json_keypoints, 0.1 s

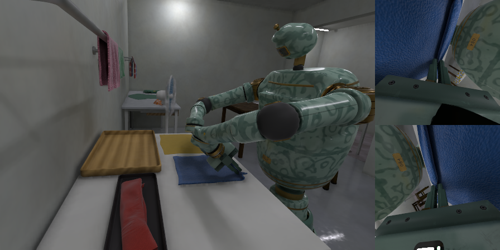R 319 -75 24, -73 2 -68, 68 0 -73, 5. L 325 61 24, -74 -2 -67, -67 -1 74, 5. Base. Camera 693 702 386, -23 -94 -26, -97 22 6
{"right": {"points": [406.8, -77.1, 105.2, 310.3, -75.1, 32.8, 327.2, -75.0, 14.6]}, "left": {"points": [413.5, 63.2, 104.7, 316.5, 60.6, 33.1, 333.5, 60.8, 14.4]}, "base": [0.0, 0.0, 0.000]}

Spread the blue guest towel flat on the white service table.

{"right": {"points": [405.2, -77.2, 114.8, 315.5, -75.3, 34.0, 335.0, -75.3, 16.6]}, "left": {"points": [411.4, 62.8, 114.3, 321.2, 60.4, 34.1, 340.8, 60.7, 16.4]}, "base": [0.0, -0.1, 0.000]}
